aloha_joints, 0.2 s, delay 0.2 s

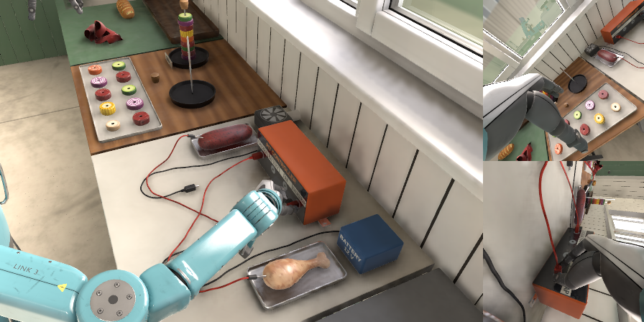R joints 90 41 -76 69 103 -31 -95, 772 -219 52, 78 -3 -63, 4 100 0, 3, tips 15 35 125, 16 62 127, 7 45 63. L joints 45 98 25 117 105 -99 31, 398 405 336, 0 0 -100, -100 0 0, 96, tips 15 12 123, 21 -106 124, 4 -106 125. Torso joints 132. Base. Camera 410 -748 731, 31 69 -65, 91 -41 0
[0.787, 1.719, 0.436, 2.048, 1.825, -1.735, 0.542, 1.00, 0.015, 0.012, 0.123, 0.021, -0.106, 0.124, 0.004, -0.106, 0.125, 1.562, 0.713, -1.318, 1.199, 1.804, -0.542, -1.666, 0.03, 0.015, 0.035, 0.125, 0.016, 0.062, 0.127, 0.007, 0.045, 0.063, 0.132, 0.000, 0.000, 0.000]

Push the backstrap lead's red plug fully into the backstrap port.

[0.787, 1.718, 0.436, 2.048, 1.824, -1.735, 0.543, 1.00, 0.015, 0.012, 0.123, 0.021, -0.106, 0.124, 0.004, -0.106, 0.125, 1.590, 0.762, -1.355, 1.295, 1.736, -0.519, -1.548, 0.20, 0.015, 0.022, 0.125, 0.015, 0.073, 0.126, 0.007, 0.045, 0.068, 0.132, 0.000, 0.000, 0.000]
